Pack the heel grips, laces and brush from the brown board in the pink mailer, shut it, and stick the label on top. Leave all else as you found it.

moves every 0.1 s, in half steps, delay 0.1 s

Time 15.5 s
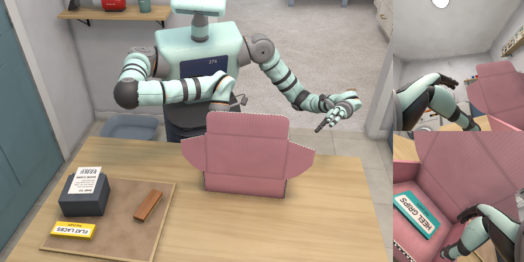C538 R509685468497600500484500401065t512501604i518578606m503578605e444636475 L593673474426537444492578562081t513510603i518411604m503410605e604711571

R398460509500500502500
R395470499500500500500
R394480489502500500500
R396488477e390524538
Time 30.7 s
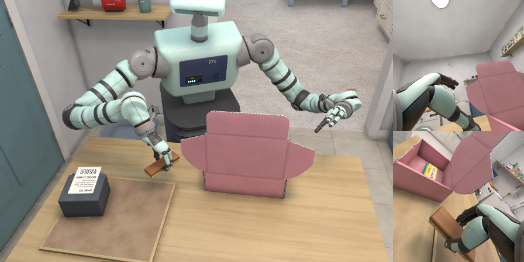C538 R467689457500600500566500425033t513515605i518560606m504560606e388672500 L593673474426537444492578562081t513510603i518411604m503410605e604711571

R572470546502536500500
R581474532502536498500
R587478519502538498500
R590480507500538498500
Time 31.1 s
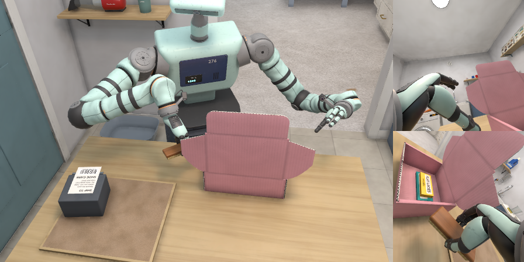C538 R483684467500600500543500410033t513515605i518560606m504560606e401662487 L593673474426537444492578562081t513510603i518411604m503410605e603711571

R590486497500536498500e619454453
R590492491500536498500e617462465
R587496485500536498500e612464478
R586500481500536498500e609468488
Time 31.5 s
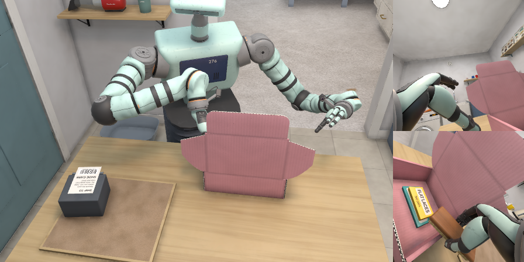C538 R503682467499600500516500401033t513515605i518560606m504560606e427650476 L593673474426537444492578562081t513510603i518411604m503410605e604711571

R586504479500536498500e609476499
R584508478500534498500e606488507
R578508478500524498500e590504511
R566510482500512496500e574520513
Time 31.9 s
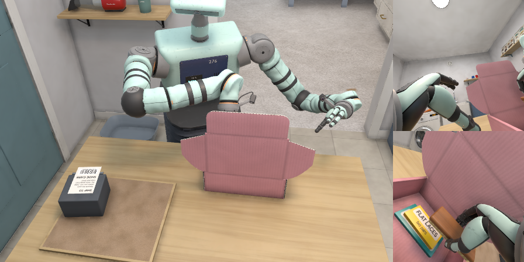C538 R523683462499600501489500401033t513515605i518560606m504560606e451643475 L593673474426537444492578562081t513510603i518411604m503410605e604711572

R537506489500506496500
hold
hold
hold
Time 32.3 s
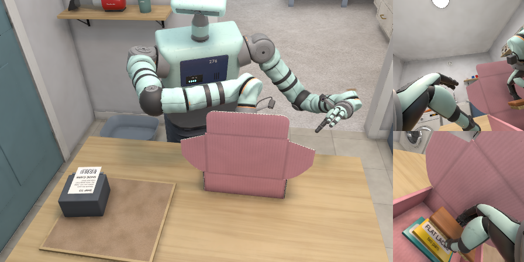C538 R532685459499600500482500402033t513515605i518560606m504560606e461645477 L593673474426537444492578562081t513510603i518411604m503410605e603711572

hold
R500496502
R500512502
R498544500
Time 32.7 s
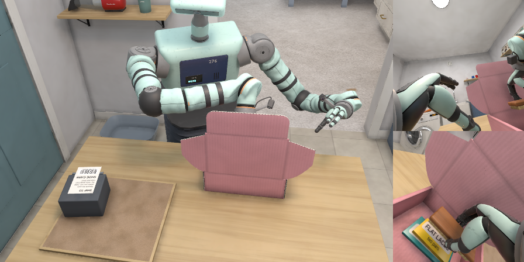C538 R532685459500600500483500402033t513515605i518560606m504560606e461645477 L593673474426537444492578562081t513510603i518411604m503410605e603711572

R496560500
R496558502
R498546502t501509499i500495499m500496499e500544502
R498532502t500499500i500499500m500499500e500536502
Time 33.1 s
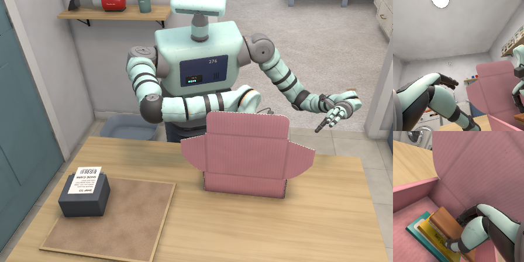C538 R532697459500600500483500402033t513515605i518560606m504560606e461653477 L593673474426537444492578562081t513510603i518411604m503410605e603711572

R496516502i500501500m500501500
R496504502t500499500i500502500m500502500
Rt500499500i500503500m500503500
Rt500498500i500503500m500503500
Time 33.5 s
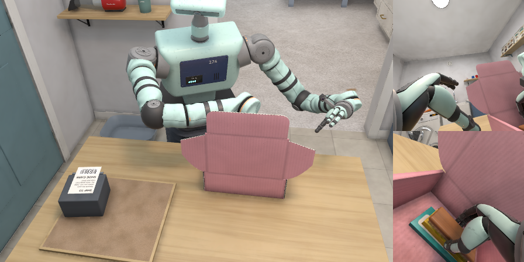C538 R532702459500600500483500402037t513512605i518562606m504562606e461657477 L593673474426537444492578562081t513510603i518411604m503410605e604711571

R498496502t500493500i500509500m500509500
Ri500509500
Rt500496500
R496496502m500503499
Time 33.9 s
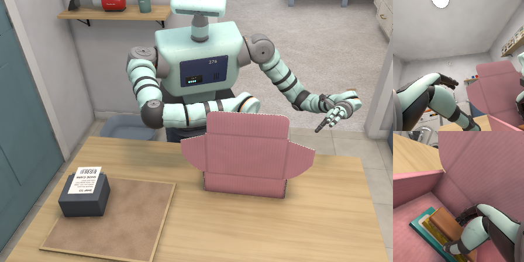C538 R532702459500600500483500402049t513507605i518569606m504569606e461657477 L593673474426537444492578562081t513510603i518411604m503410605e604711571

Rt500501500
hold
hold
R496492502 L498492502
R496478502498500500500i500499500e501466506 L497478504e502478500
